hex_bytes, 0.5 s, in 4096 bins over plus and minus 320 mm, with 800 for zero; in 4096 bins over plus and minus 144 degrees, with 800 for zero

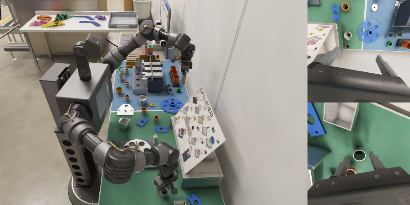R 86 1010 530, -1 100 0, -83 -1 -56, 60. L 219 746 1169, 0 100 0, 11 0 99, 110. Base. Camera 1869, 2 64 77, 100 -3 0

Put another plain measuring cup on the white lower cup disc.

803806864800800800743800800800800800800000800800800
